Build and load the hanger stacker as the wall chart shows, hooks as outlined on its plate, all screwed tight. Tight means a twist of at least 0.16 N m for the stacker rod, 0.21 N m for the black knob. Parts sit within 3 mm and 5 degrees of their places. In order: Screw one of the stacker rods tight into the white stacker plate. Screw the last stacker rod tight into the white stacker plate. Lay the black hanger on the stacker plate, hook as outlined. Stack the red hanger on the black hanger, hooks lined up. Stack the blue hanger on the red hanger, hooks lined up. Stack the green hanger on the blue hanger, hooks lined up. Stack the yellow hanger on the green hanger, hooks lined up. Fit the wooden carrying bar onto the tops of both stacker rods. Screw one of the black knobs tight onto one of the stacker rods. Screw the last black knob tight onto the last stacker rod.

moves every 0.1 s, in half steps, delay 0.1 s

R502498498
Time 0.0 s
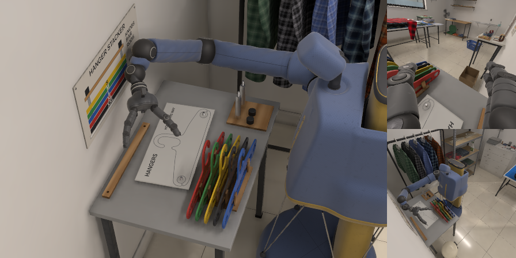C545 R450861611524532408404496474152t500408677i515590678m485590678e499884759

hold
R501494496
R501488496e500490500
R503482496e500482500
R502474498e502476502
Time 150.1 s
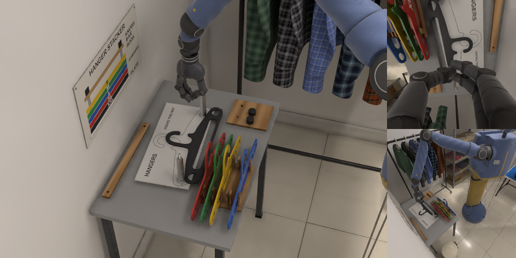C545 R485869670501600500412500547000t500499670i515507674m485508675e553694651

R407488498500478500500t500470493i500528486m500527485
R395488499500474500500t500467490i500519489m500521488
R407488498500476502500t500484491i500501494m500501494
R435490501502484502500t500495495
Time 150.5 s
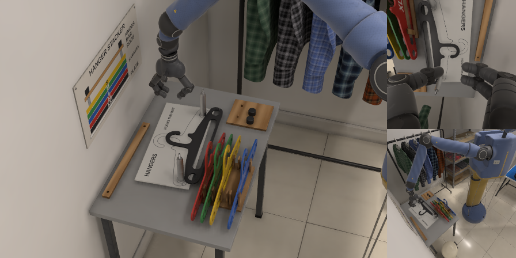C545 R464867670501600499405501532040t500469662i515530661m485532661e545701648

R472490500502492502500t500502498m500494499
R494492499t500500502i500499499m500499499
Rt500501500i500497499m500496499
R504496499500500500500t500504500i500499500m500499500
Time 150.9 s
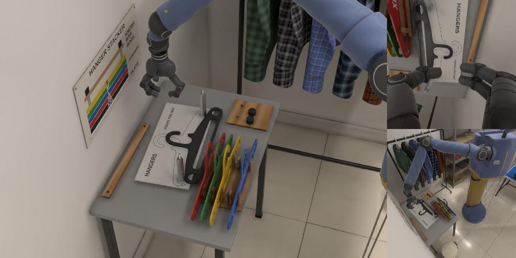C545 R458866670500600500404500526036t500468659i515526660m485527660e542705647

Rt500504498i500498499m500498499
Rt500507497i500495498m500496498
R502500500t500501500i500499500m500499500
R502502500t500500501i500502501m500502501
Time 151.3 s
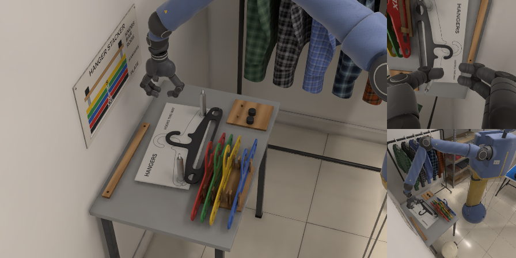C545 R458866670500600500404500526026t500474657i515523658m485523658e542705647

R504512499e490532497
R504522499m500502501e490544497
R504534499e492556499
R502540500e492562501
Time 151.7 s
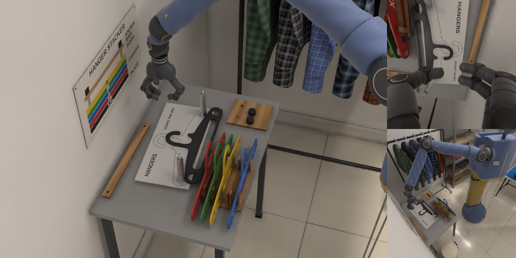C545 R458870670500600500404500526030t500473658i515525660m485525660e541709646

R504552501e488570500
R502544500e490562499
R502536498e492558499
R504534499e494556499
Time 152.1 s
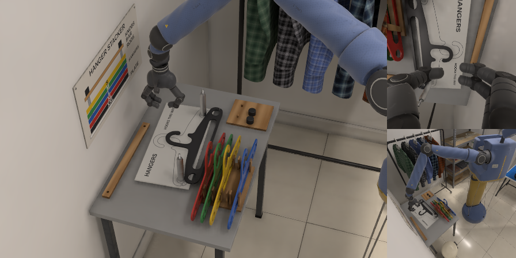C545 R457881670500600500404500526030t500473658i515525660m485526660e541718647

R504538499e492560499
R504538501e492562499
R502540498e492564501
R502534498e494556499
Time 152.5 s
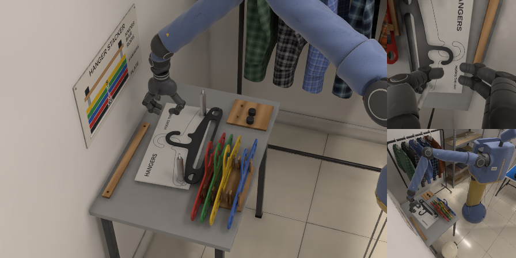C545 R458890670500600500404500526030t500473658i515525660m485526660e541727647

R502536500e492558499
R504536501e492558499
R504536499e492558499
R502540498e492562499
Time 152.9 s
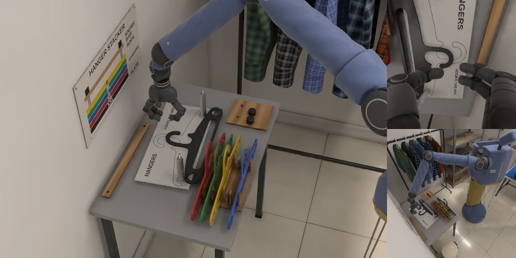C545 R458898670500600500404500526030t500473658i515525660m485526660e541736647

R502538498e492562499
R502540500e494562499
R504542501e492564499
R504542499e492562499
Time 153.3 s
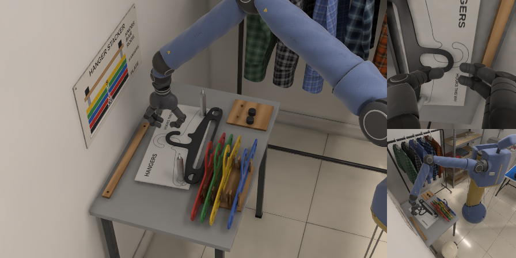C545 R458908670500600500404500526030t500473658i515525660m485526660e541745647

R502536498e494558499
R502526500e496552499
R502514500e496538499
hold
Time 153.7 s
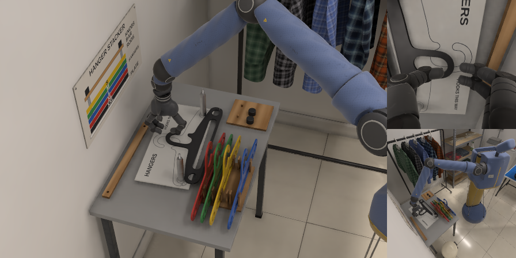C545 R458916670500600500404500526030t500473658i515525660m485526660e541754646

R502498500
hold
hold
hold
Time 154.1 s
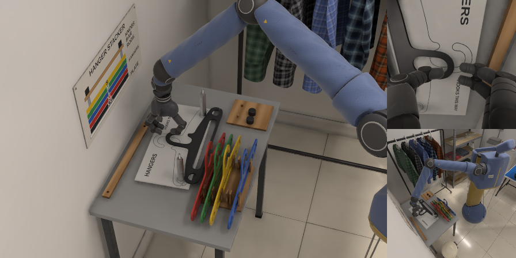C545 R458916670500600500404500526030t500473658i515525660m485526660e541755646

R506510503
R505524505
R506532503
R504528501
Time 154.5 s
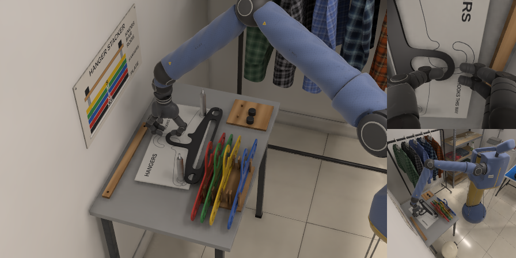C545 R458920671500600500404501526030t500473658i515525660m485526660e541757647

R502518500
R502510500
R504504501
hold
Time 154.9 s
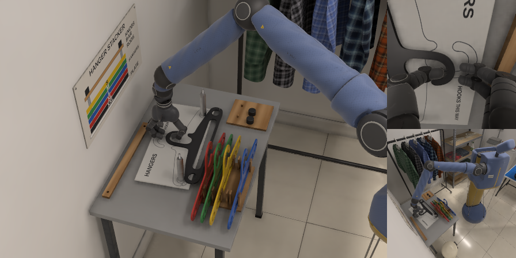C545 R458924671500600500404500526030t500473658i515525660m485526660e539761647

hold
Rt500506500i500496500m500495500
hold
Ri500495500m500495500
Rt500503500i500496500m500495500
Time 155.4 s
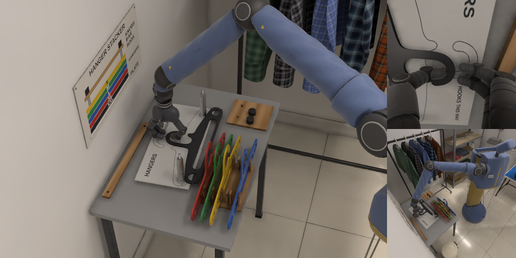C545 R458924671500600500404500526023t500477658i515523660m485522660e539761647

Ri500496500m500495500
Rt500502500i500496500m500495500
Rt500503500i500496500m500495500
Rt500504500i500496500m500495500
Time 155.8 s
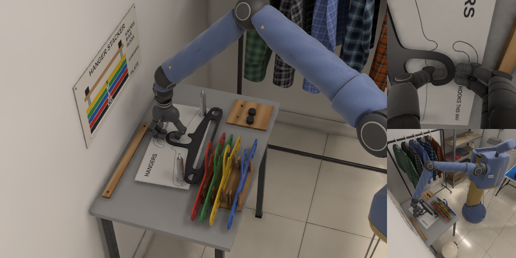C545 R458924671500600500404500526015t500480659i515518660m485517660e539761647

Rt500504500i500496500m500495500
Rt500500499i500501500m500499500
Rt500503497i500498498m500497498
Rt500507496i500495497m500495497
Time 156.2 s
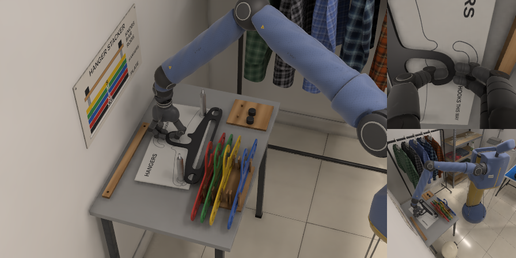C545 R458924671500600500403500526011t500481659i515516660m485514660e539761647

R502498498500502502500t500509495i500494497m500493496
hold
Rt500510495i500493497m500492496
hold
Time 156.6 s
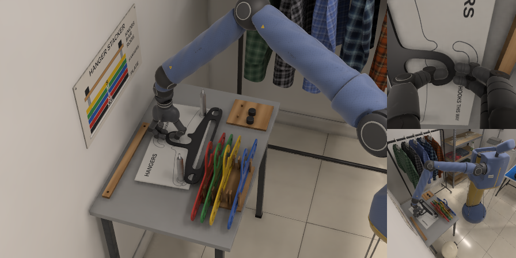C545 R458924671500600500404500527011t500482659i515515660m485514660e540761647

hold
R502494500502500502500
R504488499503500507500
R504484499503502508500
R504482499501502508500
R504478501502500512500
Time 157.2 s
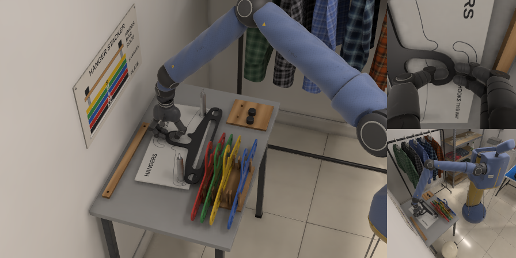C545 R458923671496600501404496527011t500482659i515516660m485514660e541758647

R506474499506500517500
R508468497507502521500
R511464496506502525500
R517458496508500529500
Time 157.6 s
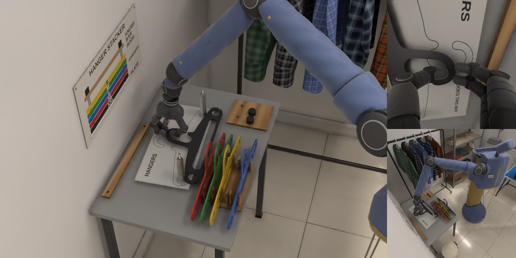C545 R459918671485599505405484526011t500482659i515516660m485514660e547750649

R521454495507500531500
R525450494509500534500
R527450492509500534500
R529450492509500534500
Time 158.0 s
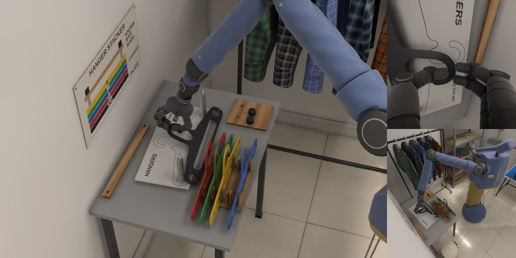C545 R462909670463592511411462524011t500482659i515516660m485514660e557738651

R532450491509500536500
R536454489509500536500
R540458488509498534500
R540460488509498534500
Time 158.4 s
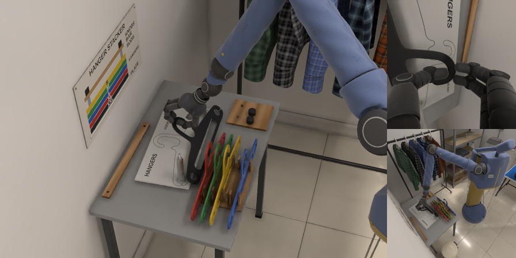C545 R468899668441579517424439521011t500482659i515516660m485514660e568730653

R542464488509500534500
R542464486509500536500
R539466485509498532500
R533466485508498529500
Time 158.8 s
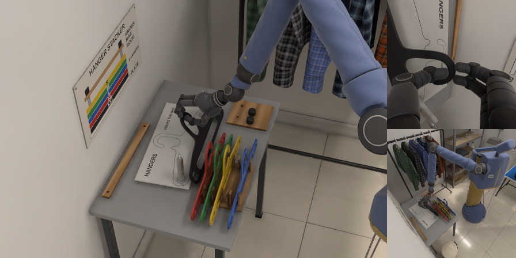C545 R476890666424561522441421516011t500482659i515516660m485514660e576730657

R527468484506498525500
R519472483507496523500
R513474484507496523500
R508480485507496521500
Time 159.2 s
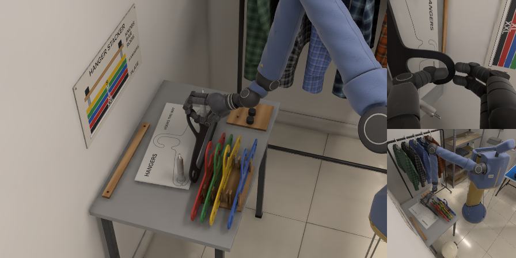C545 R482883663414545524457411512010t500482660i515515660m485514660e579736661

R506484487505496521500
R502488486505498519500
R498492488506498517500
R496496489504498515500
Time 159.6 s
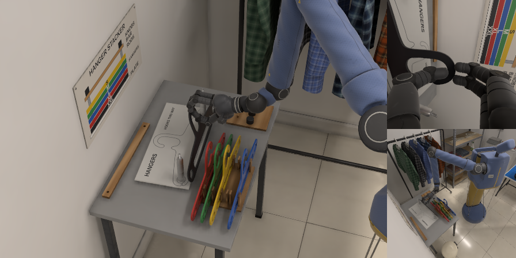C545 R484879661408531524470405508010t500482659i515515660m485514660e578745664

R497498492504498513500
R499498492
R499498494501500504500
hold
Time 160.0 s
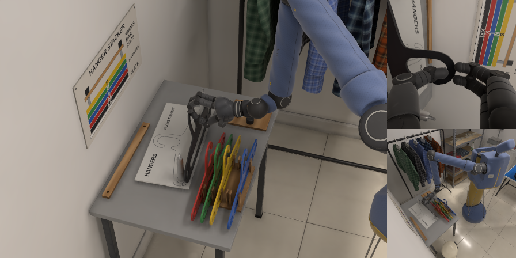C545 R483879660406523523477403506010t500482659i515515660m485514660e575753666

hold
hold
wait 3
R501496496
hold
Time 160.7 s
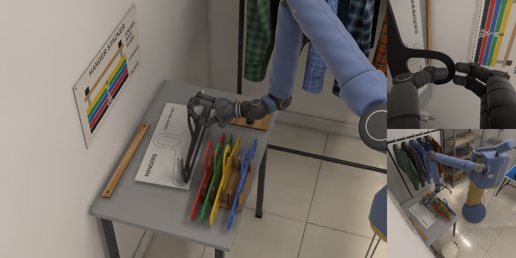C545 R483879660405522524478403505010t500482659i515515660m485514660e575754666

hold
R500498498
hold
R500502498
R502506498
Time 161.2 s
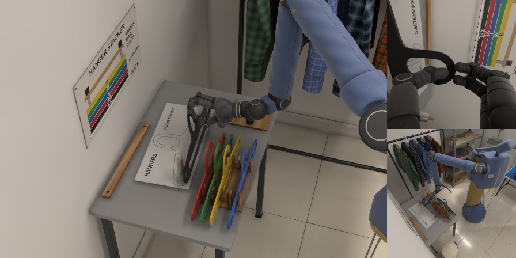C545 R483879659405522524478403505010t500482659i515515660m485514660e575754666

hold
hold
R500498498
hold
hold
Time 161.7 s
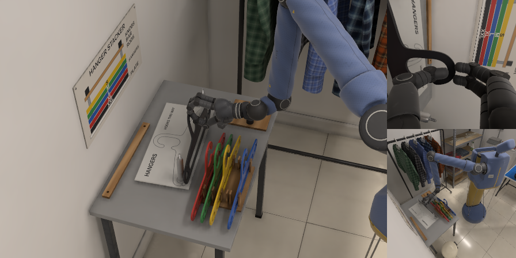C545 R482880659405522524478403505010t500482659i515516660m485514660e574755666

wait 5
Ri500493497
Rt500504497i500497498m500496498
Rt500499500i500501500m500501500
Rt500498500i500502500m500502500
Rt500497500i500503500m500503500
R500496498t500494500i500506500m500507500
Rt500491500i500509500m500511500
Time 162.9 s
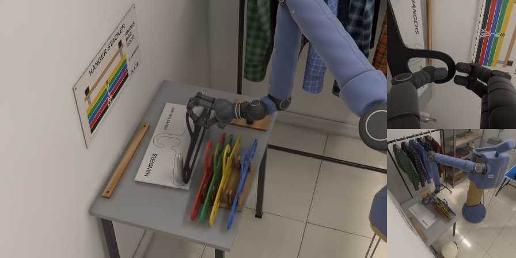C545 R482880659405522524478403505015t500480659i515518660m485516660e574755666

hold
Rt500496499
hold
hold
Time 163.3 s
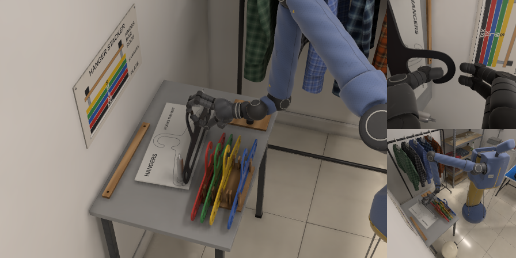C545 R482880659405522524478403505032t500472658i515526660m485527660e574755666

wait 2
R507496497
R517496494e515508508
R521494493500500498500e523498509
R521492493499500494500
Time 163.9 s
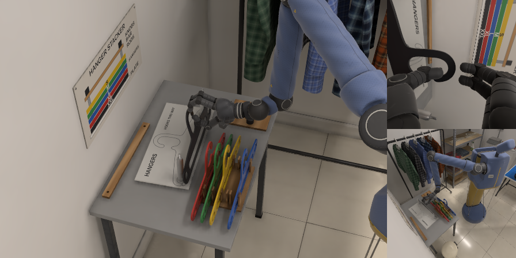C545 R484879659406523524478403505033t500472658i515526660m485527660e576755667

R517488492496498483500
R513484494492498473500
R511480494491500466500
R507478495491500464500
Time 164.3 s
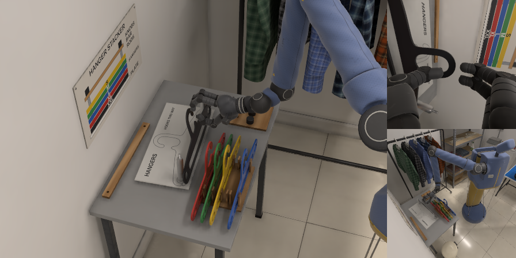C545 R487878658410536522465407509033t500472658i515526660m485527660e582743665

R500478498490498460500
R498480500488498458500
R498480502489500454500
R494480501487500450500
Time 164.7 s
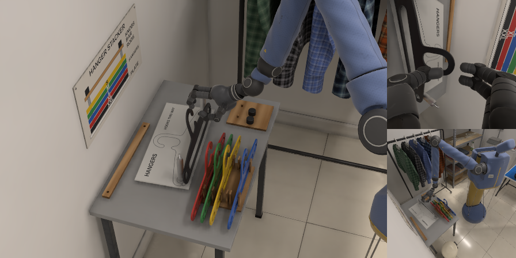C545 R488874658423561518441421515033t500472658i515526660m485527660e584716652

R490478502486500445500
R483480504485500439500e446446427
R481482505485500435500e432474439
R476482509483500435500e413496445
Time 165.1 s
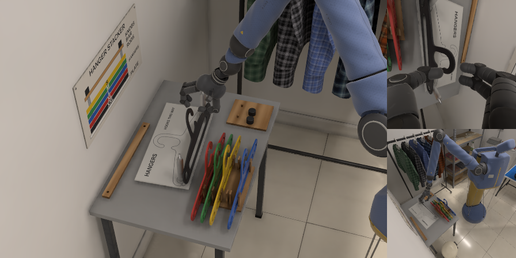C545 R486871658454588511415452521033t500472658i515526660m485527660e577699635

R475486508483500435500
R475492508483500435500e392552476
R475496506485500439500e402578504
R479500503487500454500e416582510
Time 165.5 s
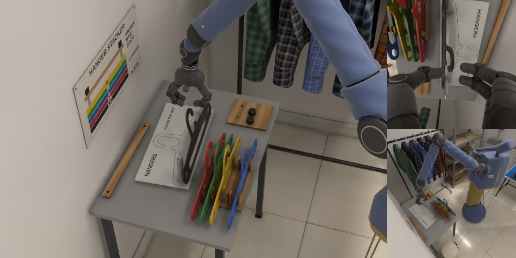C545 R481869660499600501403499524033t500472658i515526660m485527660e559700624

R488500502491500466500e426566497
R498498502494500483500e448542494
hold
R504498501500498500500
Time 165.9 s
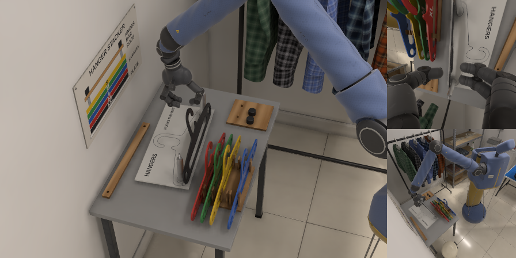C545 R479869660520598495405520524033t500472658i515526660m485527660e547710624

hold
hold
hold
hold
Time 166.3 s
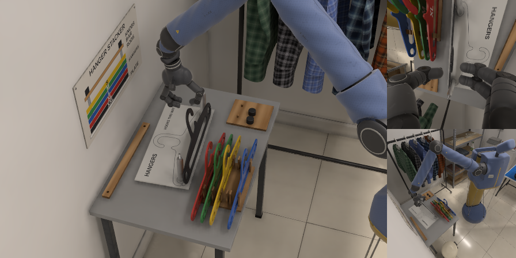C545 R479870660520598495405520523033t500472658i515526660m485527660e546710623

hold
R506494501
R508494501
R506496501
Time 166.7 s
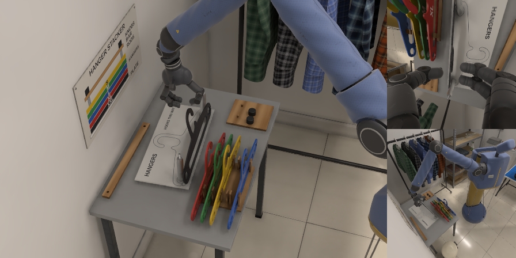C545 R479869660520598495405520523033t500472658i515526660m485527660e546710624

hold
hold
Rt500511505i500492503m500492503
Rt500509507
Rt500511505i500492503m500492503
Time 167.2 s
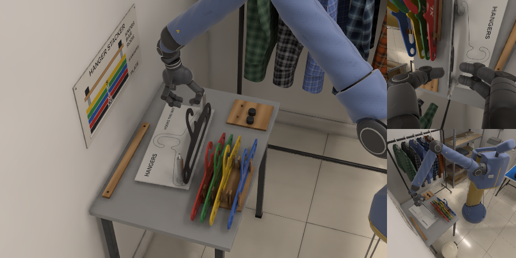C545 R479870660520598495405520523024t500477662i515523662m485523662e546710624

Rt500514501i500492503m500492503
Rt500514499i500492502m500492502
Rt500509500i500492502m500492502
Rt500503502i500492502m500492502
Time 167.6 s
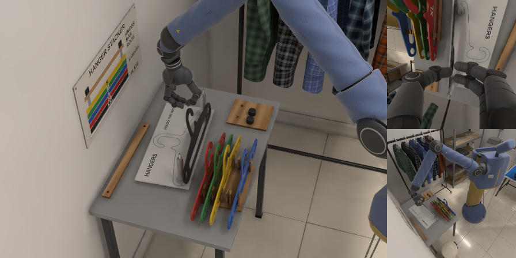C545 R479869660520598495405520523000t500492664i515513665m485514666e546710624

Ri500492501m500492501
Rt500499502i500494502m500494502
Rt500500502i500498503m500498503
Ri500500504m500500504
